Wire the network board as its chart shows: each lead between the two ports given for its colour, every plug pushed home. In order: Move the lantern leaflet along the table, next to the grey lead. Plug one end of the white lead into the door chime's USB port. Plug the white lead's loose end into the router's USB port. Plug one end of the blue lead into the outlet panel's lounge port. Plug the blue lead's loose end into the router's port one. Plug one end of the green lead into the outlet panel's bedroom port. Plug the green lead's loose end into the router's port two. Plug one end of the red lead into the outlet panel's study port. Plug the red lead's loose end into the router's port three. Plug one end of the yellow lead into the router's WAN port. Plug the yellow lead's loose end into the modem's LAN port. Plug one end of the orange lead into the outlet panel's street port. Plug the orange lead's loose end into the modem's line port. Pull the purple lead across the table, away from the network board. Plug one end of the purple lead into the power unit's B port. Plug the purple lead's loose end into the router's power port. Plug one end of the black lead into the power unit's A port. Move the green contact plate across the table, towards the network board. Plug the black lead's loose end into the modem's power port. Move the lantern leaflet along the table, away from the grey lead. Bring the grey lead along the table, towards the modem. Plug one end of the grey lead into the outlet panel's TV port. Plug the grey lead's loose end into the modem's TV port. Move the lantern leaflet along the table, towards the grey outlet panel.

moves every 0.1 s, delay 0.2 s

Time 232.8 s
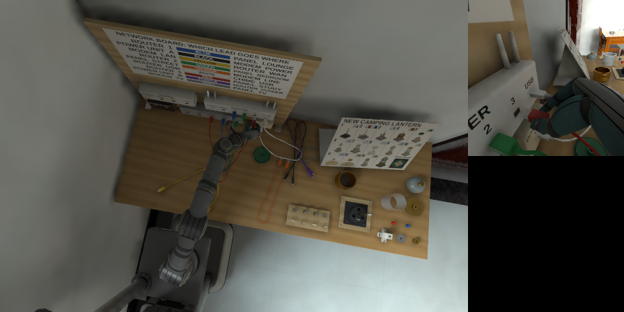C578 R527789346515564575598499481004t514528605i513551606m506538552e469740243

hold
R501500503
R501500503
R501500504
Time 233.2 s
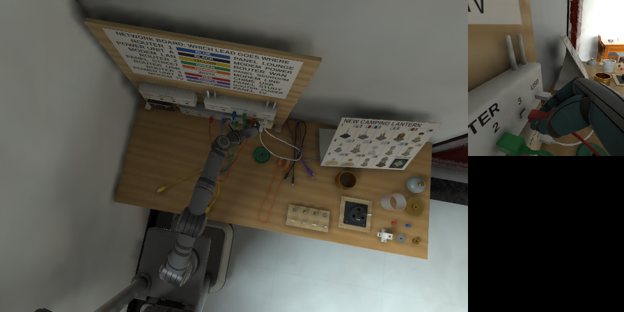C578 R526789348518564574598494481004t514528605i513551606m506538552e468742245

R501499503
R501499503
Rt501512496i502488496
R501500502t501515495i502486495
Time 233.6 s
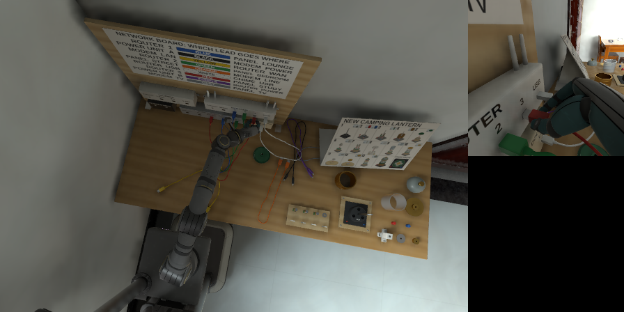C578 R527789349519564574598494481004t514528605i513551606m506538552e468743246

Rt502516494i503484494
Rt502518494i503482493
Rt503520493i504480492
Rt503522492i504478491
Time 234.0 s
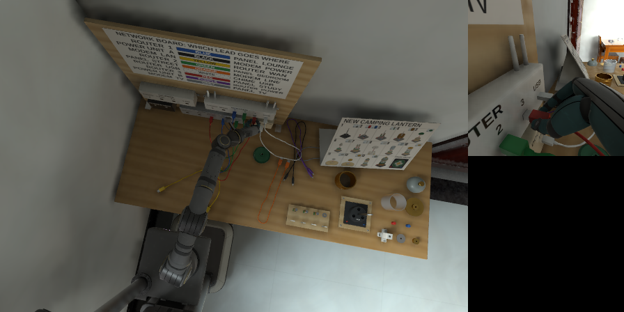C578 R527789349519564574598494481004t513528605i513551606m506538552e468743246

hold
Ri502477490
Ri503478490
Rt503522491i504477490
